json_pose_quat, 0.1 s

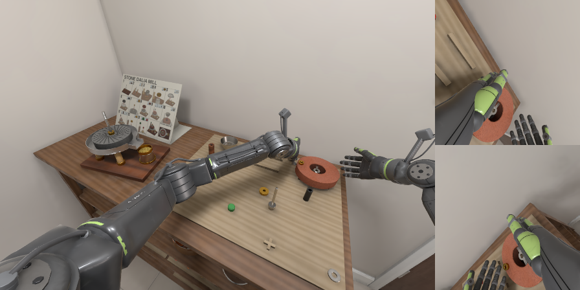R 713 -99 146, 24 96 -17, 72 -29 -63, 28, tips 56 104 74, 27 144 96, 4 150 106, -18 145 97, -40 124 85. L 706 -37 144, 44 -89 -16, -64 -43 63, 30, tips 55 -104 74, 27 -144 97, 4 -153 102, -17 -144 98, -40 -123 85. Base. Head 28 36. Camera 102 40 528, 72 38 -58, 47 -89 0
{"right": {"position": [0.713, -0.099, 0.146], "rotation": [0.546, -0.725, -0.239, -0.345], "gripper": 0.028, "thumb": [0.056, 0.104, 0.074], "index": [0.027, 0.144, 0.096], "middle": [0.004, 0.150, 0.106], "ring": [-0.018, 0.145, 0.097], "little": [-0.040, 0.124, 0.085]}, "left": {"position": [0.706, -0.037, 0.144], "rotation": [0.508, 0.746, -0.158, 0.399], "gripper": 0.030, "thumb": [0.055, -0.104, 0.074], "index": [0.027, -0.144, 0.097], "middle": [0.004, -0.153, 0.102], "ring": [-0.017, -0.144, 0.098], "little": [-0.040, -0.123, 0.085]}, "base": [0.000, 0.000, 0.000], "head": [0.484, 0.621]}

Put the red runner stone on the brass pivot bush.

{"right": {"position": [0.712, -0.098, 0.129], "rotation": [0.546, -0.726, -0.238, -0.344], "thumb": [0.056, 0.104, 0.075], "index": [0.027, 0.143, 0.097], "middle": [0.004, 0.153, 0.102], "little": [-0.040, 0.125, 0.084]}, "left": {"position": [0.706, -0.040, 0.128], "rotation": [0.506, 0.746, -0.161, 0.401]}}
